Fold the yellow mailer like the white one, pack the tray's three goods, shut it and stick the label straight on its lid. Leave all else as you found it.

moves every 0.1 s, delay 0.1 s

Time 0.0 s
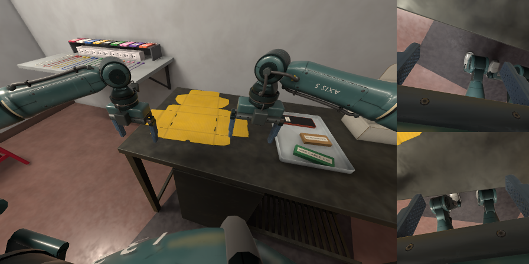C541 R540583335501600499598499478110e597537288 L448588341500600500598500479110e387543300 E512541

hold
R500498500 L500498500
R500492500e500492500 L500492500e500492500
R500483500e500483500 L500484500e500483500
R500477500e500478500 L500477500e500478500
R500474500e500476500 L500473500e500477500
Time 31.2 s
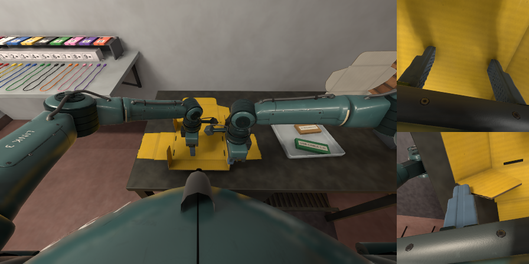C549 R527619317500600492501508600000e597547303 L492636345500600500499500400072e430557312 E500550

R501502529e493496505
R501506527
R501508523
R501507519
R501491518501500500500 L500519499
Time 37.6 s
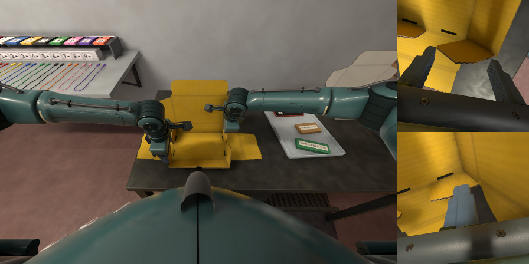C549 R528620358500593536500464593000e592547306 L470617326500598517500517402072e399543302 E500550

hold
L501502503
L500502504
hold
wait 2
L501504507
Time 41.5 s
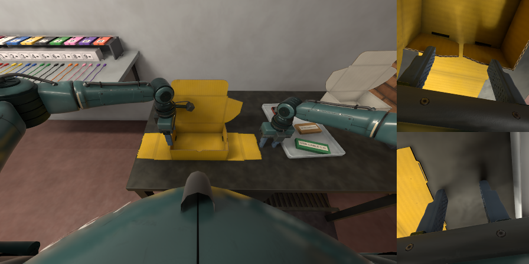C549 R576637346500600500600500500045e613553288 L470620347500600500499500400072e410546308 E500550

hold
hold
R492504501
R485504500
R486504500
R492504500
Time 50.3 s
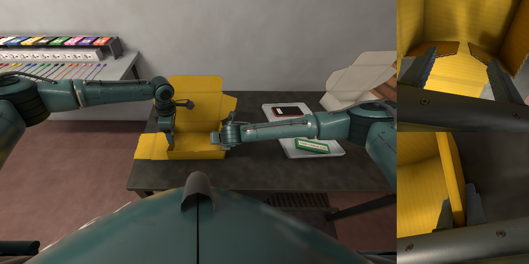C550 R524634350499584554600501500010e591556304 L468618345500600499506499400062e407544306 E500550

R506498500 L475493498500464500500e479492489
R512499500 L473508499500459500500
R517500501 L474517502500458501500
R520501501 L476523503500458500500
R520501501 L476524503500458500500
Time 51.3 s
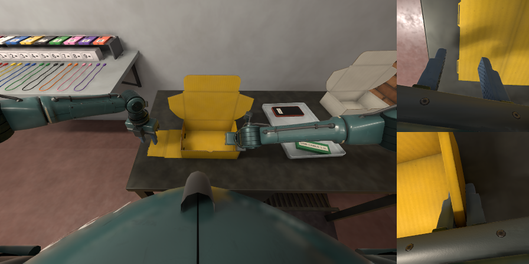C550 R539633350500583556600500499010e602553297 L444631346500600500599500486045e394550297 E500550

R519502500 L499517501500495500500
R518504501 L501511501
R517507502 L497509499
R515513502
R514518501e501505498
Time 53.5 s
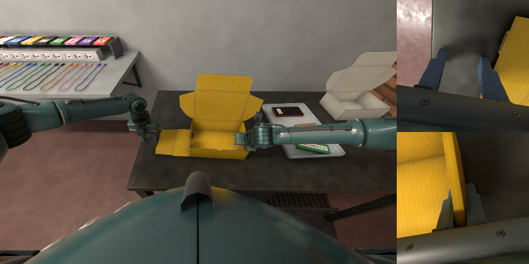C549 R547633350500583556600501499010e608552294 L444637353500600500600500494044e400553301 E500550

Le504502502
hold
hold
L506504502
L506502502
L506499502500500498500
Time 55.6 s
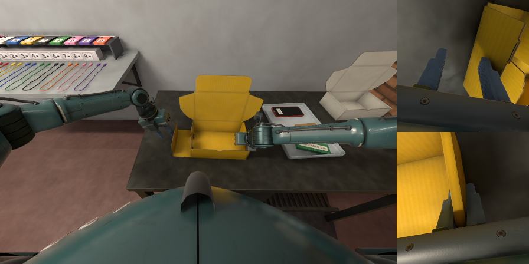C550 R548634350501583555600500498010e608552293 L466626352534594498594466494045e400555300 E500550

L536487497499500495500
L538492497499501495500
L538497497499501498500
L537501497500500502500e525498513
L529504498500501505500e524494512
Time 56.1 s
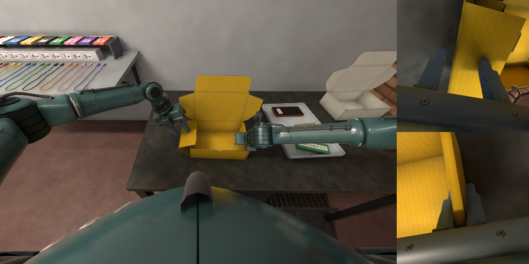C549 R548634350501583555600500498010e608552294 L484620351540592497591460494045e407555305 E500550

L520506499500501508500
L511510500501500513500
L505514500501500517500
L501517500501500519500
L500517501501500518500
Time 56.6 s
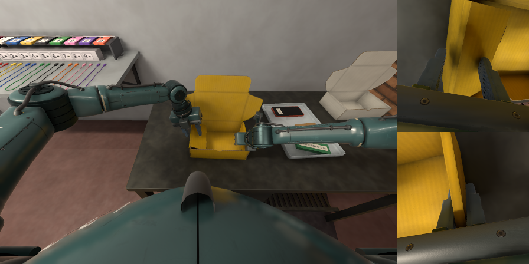C549 R548633350501583555600500498010e608552294 L493623350522598499597478493045e421552311 E500550

L500510502501500511500
hold
hold
L498505501509498503467
L496507501517496505500
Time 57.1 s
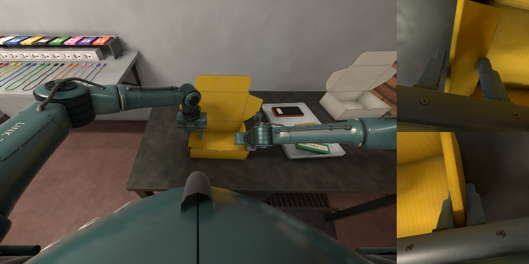C549 R548633350501583555600500498010e608552294 L494627350506600500600494493045e430551313 E500550

L495507503519497503500e492491500
L495505506519499500500
L495504507518500500500
L497505509518500500500
L497508510518499499500
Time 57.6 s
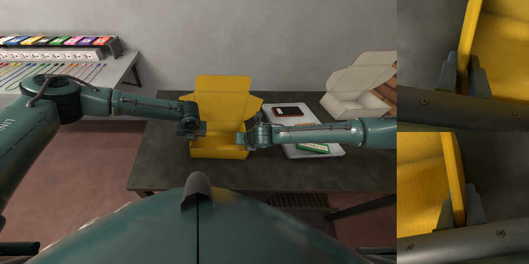C549 R548633350501583555600500498010e608552294 L492629351501594533600500496015e426548313 E500550

L497510509517499499500
L497513507512500500500
L497514504506500501500e502508499
L497515503e502506499
L496517502e502507499
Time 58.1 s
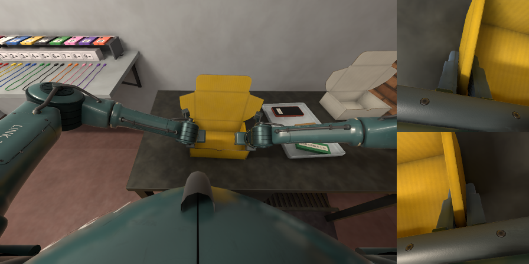C549 R548633350502584555600500497010e608552294 L492632354503583556600499496013e425552312 E500550

L496520502
L495521502
hold
hold
hold
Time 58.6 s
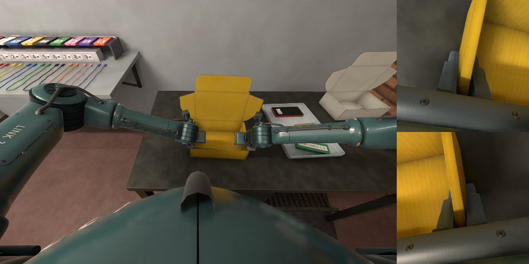C549 R548634351502584555600500497010e607552295 L491634354503584555600499496013e426552313 E500550

L496516503
L497513503
hold
hold
L497513503503500500493
L497513503503500500493
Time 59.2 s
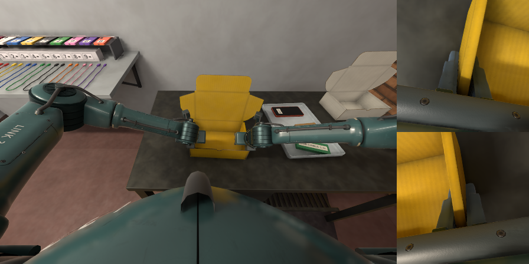C549 R548634351502584555600500497010e607552294 L491633354503584554600499497013e426552312 E500550

L497513503502500501493
L498513503502500501495
L499513503503500501495
L499513503503500501495
L499515503
L498518503
L498520503
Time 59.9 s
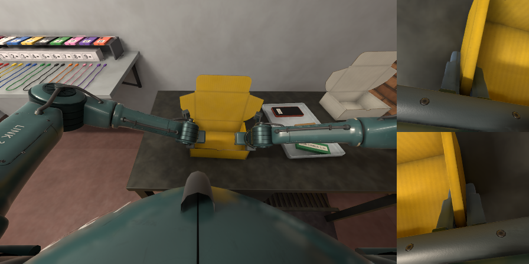C549 R548634351502584555600500497010e608552294 L491633354502584554600500496009e426552312 E500550

hold
hold
L497520503502500500508
L496521503
hold
hold
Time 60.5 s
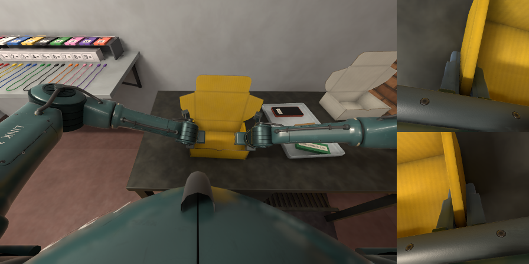C549 R548634351502584555600500497010e607552295 L491634354503584554600499496010e425552312 E500550

hold
hold
hold
hold
R500503502499500500500
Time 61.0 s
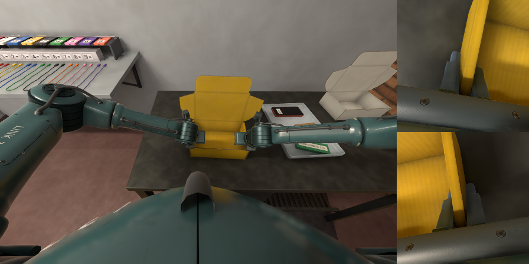C549 R548634351502583555600500497010e607552295 L491634354503585553600499496009e425552312 E500550

hold
hold
hold
R500502502500500500500
hold
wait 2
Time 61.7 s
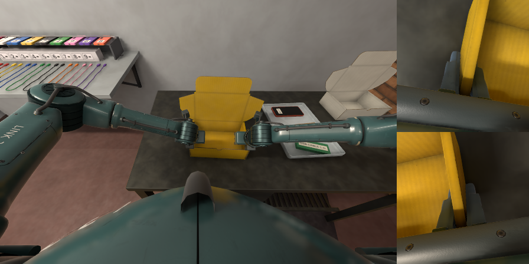C549 R548634350502585553600500497010e607552294 L491634353503585553600500496009e425552312 E500550

R500502502500500500536 L496517504504499500537
L496515504
hold
R500500501501499500500 L497511502503500501500
R499490498503500500500 L499492497501501501500
R498478494501503500500 L502470491500501500500e492482501
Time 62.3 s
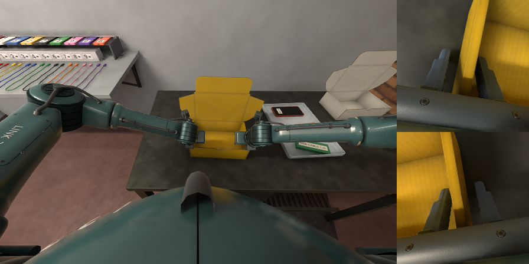C549 R548633350502584554600500497038e607552294 L491634353502585553600500496040e425552312 E500550

R497466487498503500500 L503451484499501500500e489470501
R497461482496501500500 L500448478496501501500e489465500
R499461481495500500500 L491451478494503501500
R500461482494499500500 L482454479493506502500
R503461483493494499500 L471459481491510503500
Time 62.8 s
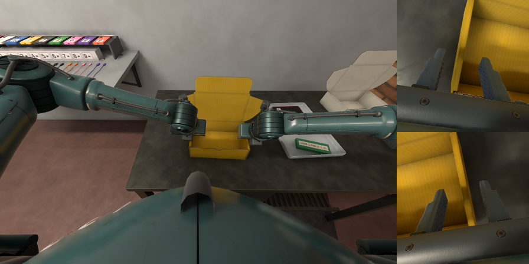C550 R547615342503586551600500494046e612543290 L489611343503588548600501493046e418537311 E500550

R507461483491489497500 L462463482490513504500
R510462483490485496500e514475482 L459466483490514504500e455475472
R513462483489482496500e514476479 L458466483491515504500
R515462484489481496500 L457466483490515505500
R515463484489481496500 L457466483490515505500
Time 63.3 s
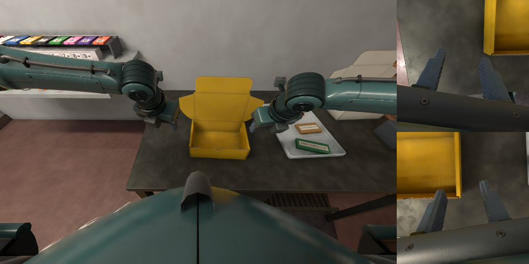C550 R551593333498593536598495517046e619531281 L470590334506595532595504470046e396523298 E500550

R515463484488481496500 L457466483490515504500
R515461484488481495500 L457465483490515504500
R516461484489482495500 L457465483490514505500
R516461484489482496500 L457465483490514505500
R516461484489481496500e498485496 L457465483490515504500
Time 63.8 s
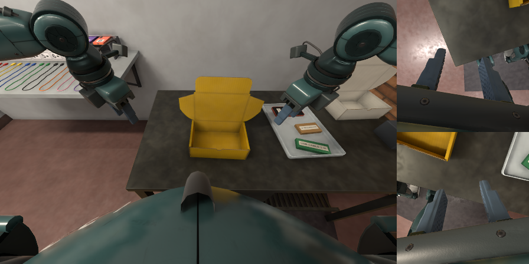C550 R560569323497599513584495554046e623523272 L444569323503599511582504442046e378520277 E500550

R515464486489482496500 L459467484491514504500
R510478491493490497500 L475479490494509502500
R504493498 L492493497
hold
R500501501500500500500
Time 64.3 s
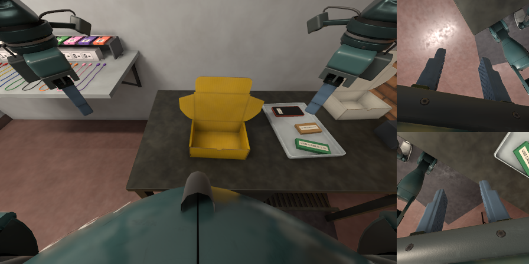C550 R566557318500600501571500571046e623519272 L431558318501600500571500429046e374520271 E500550

hold
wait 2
R499500499 L500500499
R499499499
L500499499
hold
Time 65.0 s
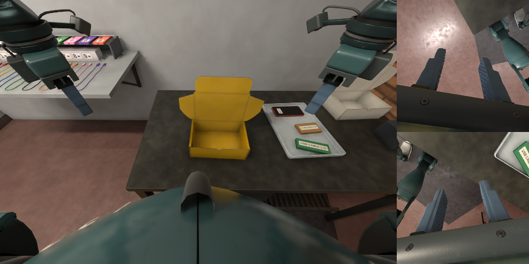C550 R565557318500600501571500571046e623519272 L431558318500600500571500429046e374519271 E500550

hold
hold
B500499503
B499496511
B497491524
L500500500500500501500 B495487536
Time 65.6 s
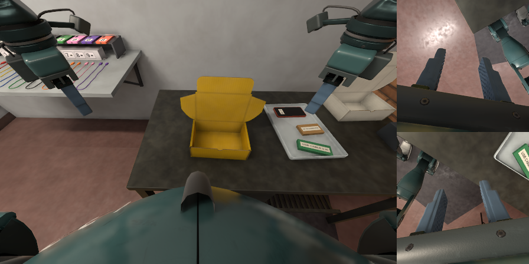C550 R565556318500600501571500571046e623519271 L431557317501600500571500429046e374519272 E500550

B495483547
B494480556
B494477564
B493475570
B493473574
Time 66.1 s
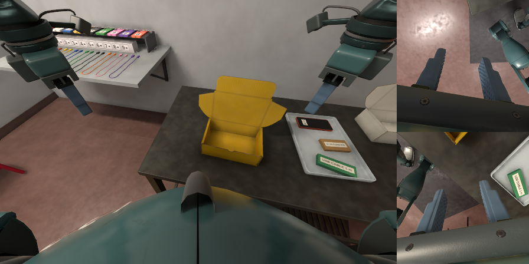C550 R565556318500600501571500571046e622519269 L431557318500600500571500430046e374519275 E500550

B492472575
B492473574
B493474572
R500500500 B494476568
B494478561
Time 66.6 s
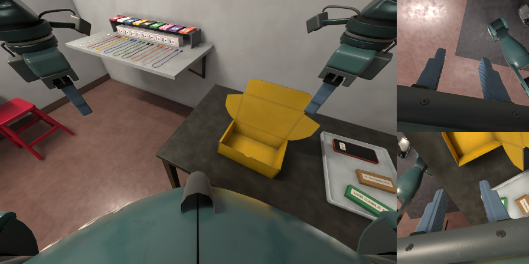C550 R565556318500600500571500571046e622519269 L431557318500600500571500429046e374519275 E500550

B495481552
B496485542
B496489531
B497494518
B499498507
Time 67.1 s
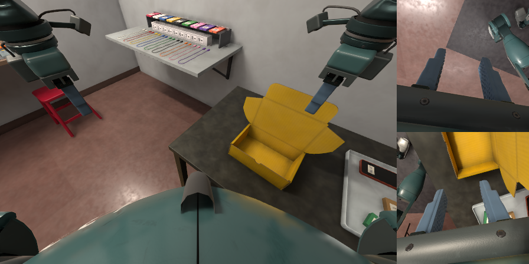C550 R565557318500600500571500571046e622519271 L431557317500600500571500429046e374519272 E500550

hold
hold
hold
hold
E490499
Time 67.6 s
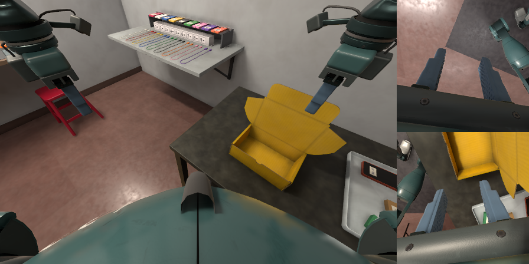C550 R565557318500600501571500571046e622519272 L431557318500600500571500429046e374519271 E500550

E465496
E432492
E402488
E383486
E382486
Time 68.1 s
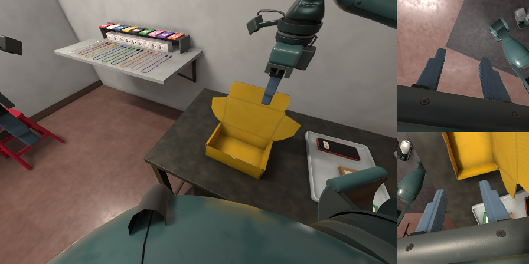C547 R530557335500600500540500591046e600520313 L404558287500600500592500460046e368520223 E479547

E398488
E430492
hold
hold
hold
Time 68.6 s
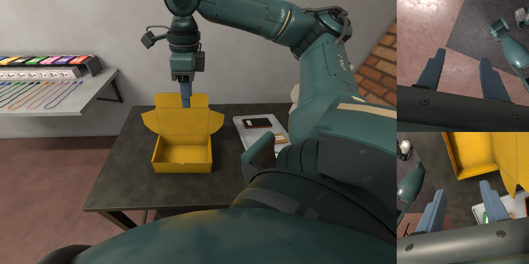C545 R490558339499600500505500600046e563521344 L390559248500600500600500496046e380521176 E457545

hold
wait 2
R504501501500500500539
R525507508500499500500
R547513516500498500500
R558516519
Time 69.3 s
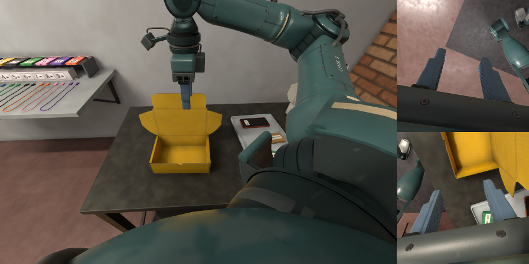C545 R494559341500600500503500600060e567523343 L390559247500600500600500497046e381521175 E457545

R558516520500498500500
R556516520
R556517521500498499500
R555520523500498499500
R553522526500498499500e525522470
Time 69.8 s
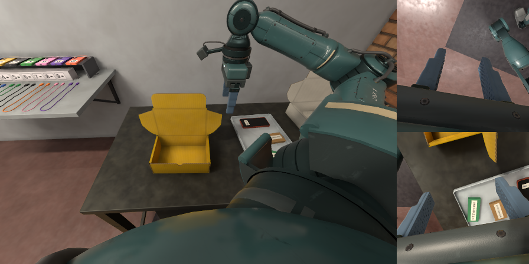C545 R528570353499600500499500600085e595541325 L390559247500600500600500497046e380521175 E457545

R550525529500498499500
R546527531500498500500
R544529533500498500500
R541531536500498499500
R538533538501498499500e499502501
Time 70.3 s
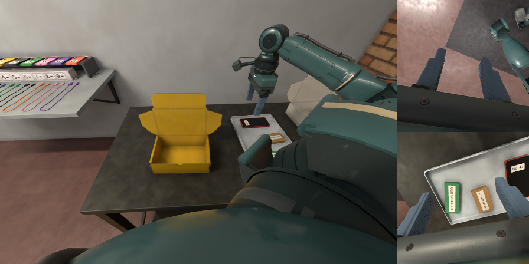C545 R552583367499600500496500600085e602547315 L390559247500600500600500497046e381521175 E457545

R535534540501498500500
R534535541501498500500
R534535540
R533535540501498500500
R532535540501498500500
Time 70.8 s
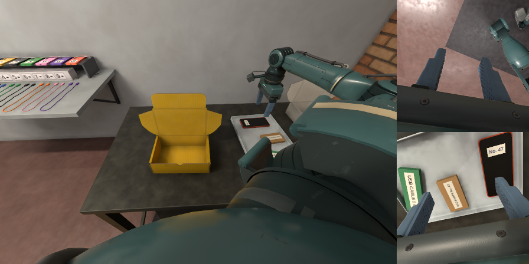C545 R572602388500600499492501600085e599545319 L390559247500600500600500497046e381521175 E457545

R529531537501498500500
R526527533
R521521527501499499500
R510510516
R501502506
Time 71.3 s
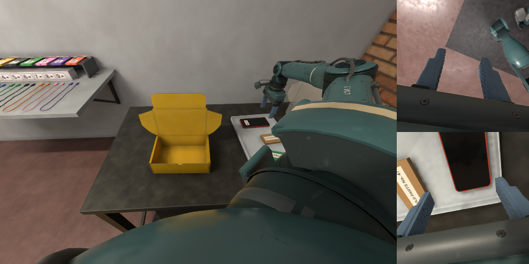C545 R588618406500600499489501599085e585541335 L390559247500600500600500497046e381521175 E457545

hold
R499500501501500500500
hold
hold
hold
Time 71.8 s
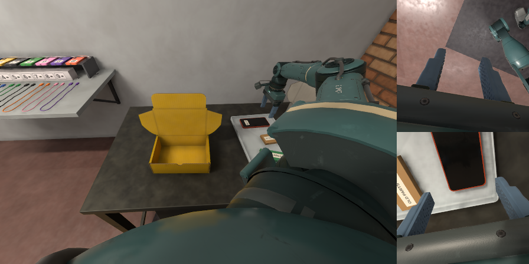C545 R588618407500600500489500599085e583541336 L390559247500600500600500497046e381521175 E457545

hold
hold
R499499500
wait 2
R490511499
R479521497
R475525496
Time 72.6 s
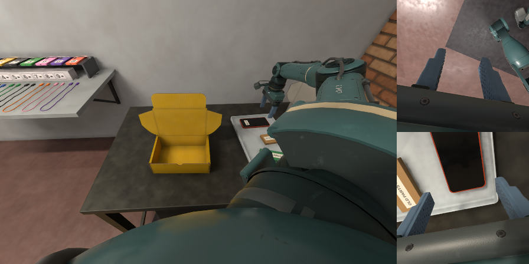C545 R585621407500600500489500599085e583542336 L390559247500600500600500497046e380521175 E457545

R478525496
R486523497
R493520499
R498519500
R500518500
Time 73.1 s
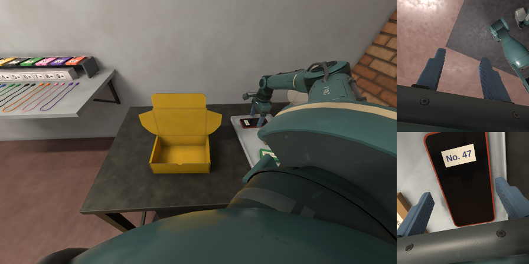C545 R577633405500600500489500599085e579544338 L390559247500600500600500497046e381521175 E457545

R500510500
R500503500
R500500500
hold
hold
hold
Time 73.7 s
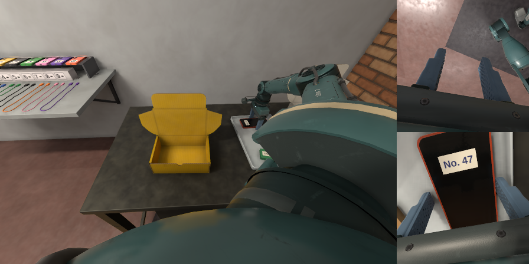C545 R577638405500600500489500599085e577546340 L390559247500600500600500497046e381521175 E457545

R500500500500500500497
hold
hold
R500500500500500500497
hold
R500500500500500500497
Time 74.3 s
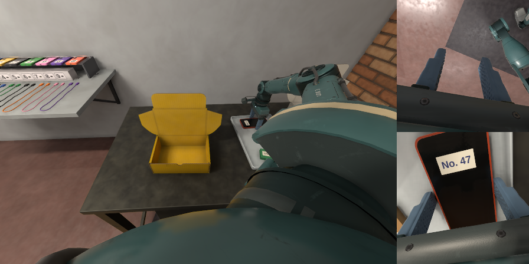C545 R577638405500600500489500599079e577546340 L390559247500600500600500497046e381521175 E457545

hold
R500500500500500500497
hold
R500500500500500500497
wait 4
R500484499
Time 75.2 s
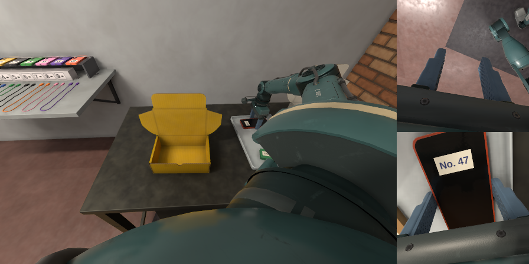C545 R577638405500600500489500599074e577546340 L390559247500600500600500497046e381521175 E457545

R499467498
R496456491500501500500
R492453482
R488456472500502500500
R483464462
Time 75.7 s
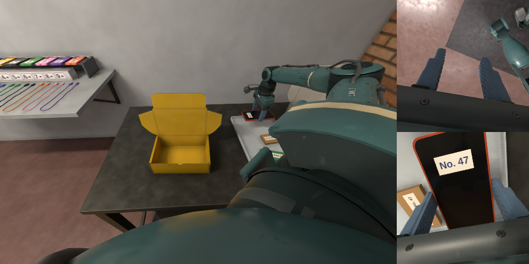C545 R574618400500600500490500600074e588541331 L390559247500600500600500497046e381521175 E457545

R479479453499502500500
R476492448499503500500
R475500446
R475502445499502500500e517507471
R475502444499502500500e513506475
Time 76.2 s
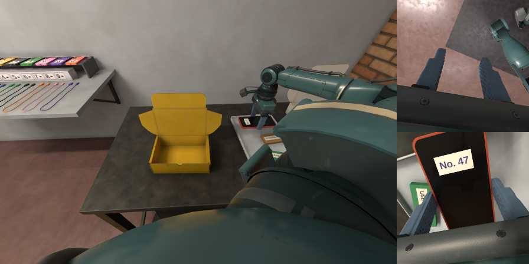C545 R562610373500600501494499600074e603544313 L390559247500600500600500497046e381521175 E457545

R473502445499502500500e510504479
R469502448499502501500e506502486
R464503454499502501500e499500500
R455503464
R446502475
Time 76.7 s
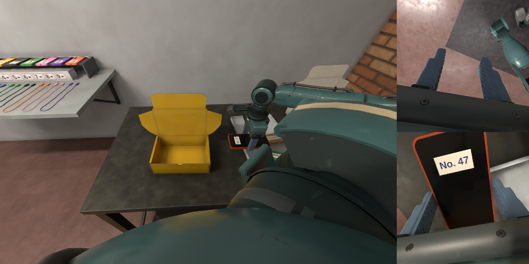C545 R545611347500600501499499600074e608547304 L390559247500600500600500497046e380521175 E457545

R442502488
R441501497499500500500
R440501501
R440501501
R440501502
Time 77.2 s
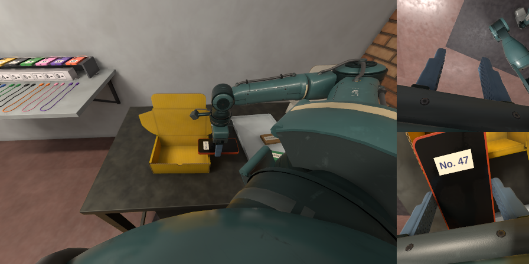C545 R513612342500600500499500600074e588541331 L390559247500600500600500497046e381521175 E457545

R440501502e438489534
R442505502e440492526
R448511503e445498519
R467525503e461507510
R486538503e477513505 Le499503501
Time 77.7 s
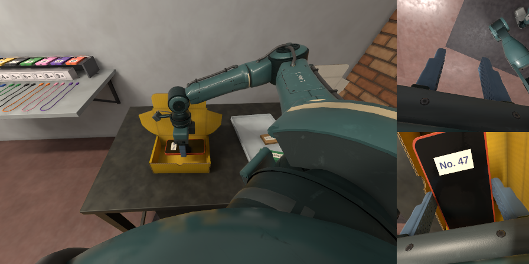C545 R482617344500600500499500600074e556538349 L390559247500600500600500497046e381522175 E457545

R498544504e487518502
R500541504
R501532502
R500518501
R500507500
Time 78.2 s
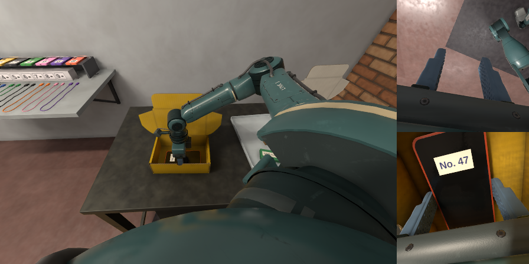C545 R481637345500600500499500600074e547545350 L390559247500600500600500497046e380522175 E457545

R501502500
hold
hold
R500500500500500500515
hold
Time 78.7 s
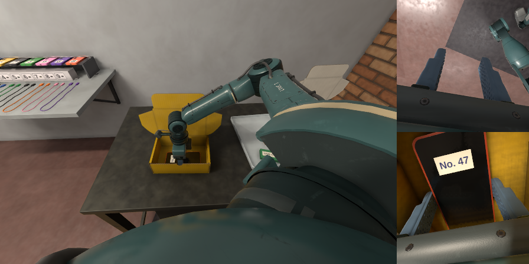C545 R481638345500600500499500600075e546546350 L390559247500600500600500497046e380522175 E457545

hold
hold
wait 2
R500474498
R502448497
R509441496e523475496 Le500500501
